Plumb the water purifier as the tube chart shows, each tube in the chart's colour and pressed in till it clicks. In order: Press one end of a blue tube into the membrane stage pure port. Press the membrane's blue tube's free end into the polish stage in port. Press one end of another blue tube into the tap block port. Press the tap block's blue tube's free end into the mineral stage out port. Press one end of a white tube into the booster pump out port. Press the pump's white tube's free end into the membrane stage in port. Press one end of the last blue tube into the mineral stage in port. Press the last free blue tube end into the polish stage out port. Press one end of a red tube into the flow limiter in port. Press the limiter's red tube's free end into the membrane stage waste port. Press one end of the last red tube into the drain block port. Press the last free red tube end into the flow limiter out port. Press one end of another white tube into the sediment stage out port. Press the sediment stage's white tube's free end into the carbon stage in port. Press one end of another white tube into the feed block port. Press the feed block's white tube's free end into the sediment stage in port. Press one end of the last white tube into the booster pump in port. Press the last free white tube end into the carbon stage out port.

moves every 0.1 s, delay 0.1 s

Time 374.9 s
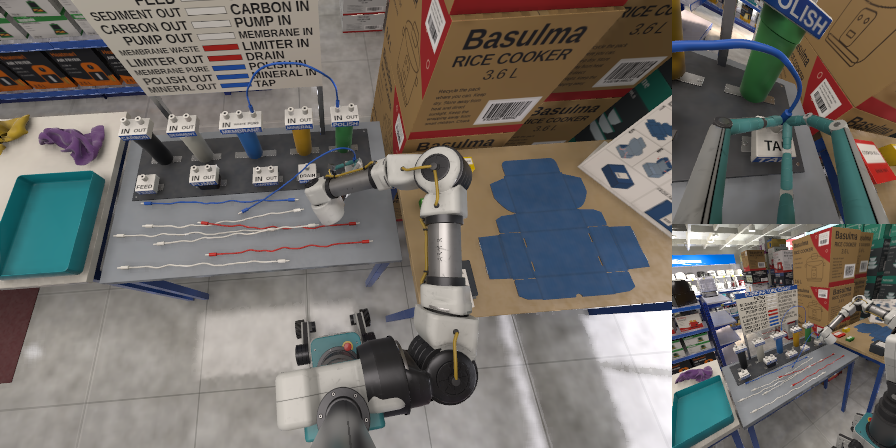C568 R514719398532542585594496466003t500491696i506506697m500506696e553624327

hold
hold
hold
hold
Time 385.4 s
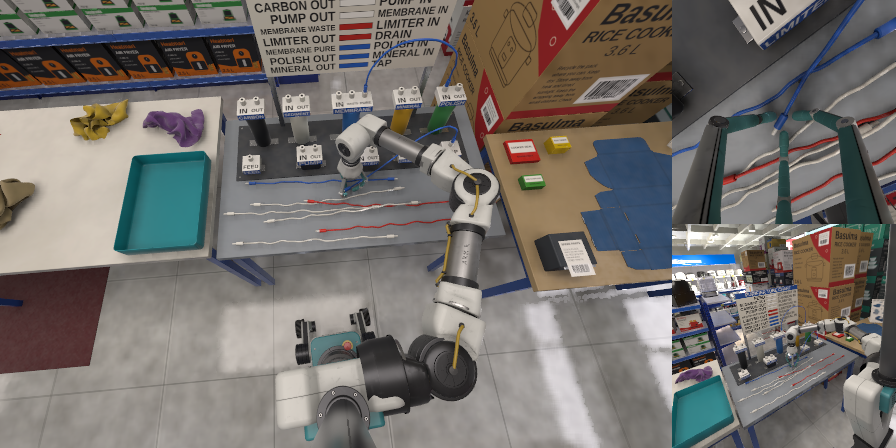C568 R508736379500600500551500414026t500481700i517510700m483510699e577644326

Rt500505500i496497500m504498500
Rt500505500i496497500m504498500
Rt500501500i496497500m504497500
Rt500504498i495497498m504497498
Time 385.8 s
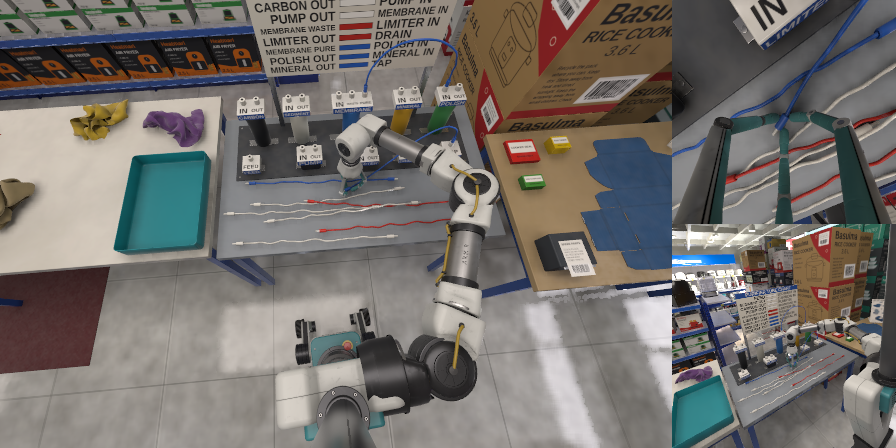C568 R508736379500600500551500414018t500485700i514508700m487508700e577644326

Rt500512496i486492495m512492495
Rt500519492i479487490m519488491
R499499498499500501500t500521492i479485490m518488491
R501500499496500506500t500518494i486486493m509491496
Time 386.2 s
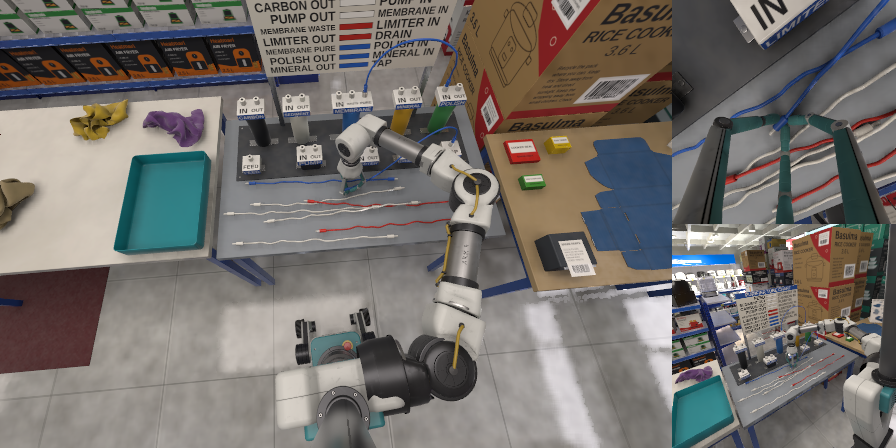C568 R508737379500600500551500414008t500487699i507508698m496506696e577644325

R503500501492500513500t500513496i495488497m501491499
R505501502489500518500i495487497m501490499
R506501503488500520500t500515495i493484495m504488497
R506502503488500521500t500518493i491483493m506487495
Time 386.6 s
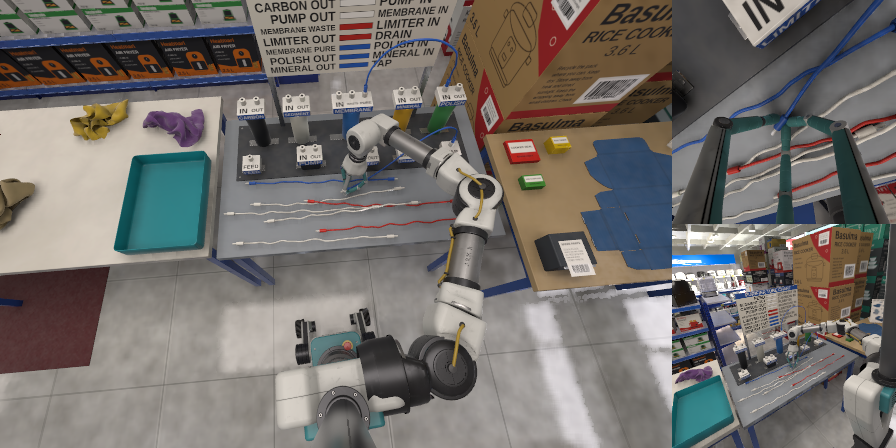C568 R508736379486599491551500414007t500486699i506507698m495506697e581648324

R505503503488500521500t500520493i490481493m508486495
R505503502487500521500i491481493m507486495
R505504502487500521500i492482493m506486495
R504504502488500521500t500520492
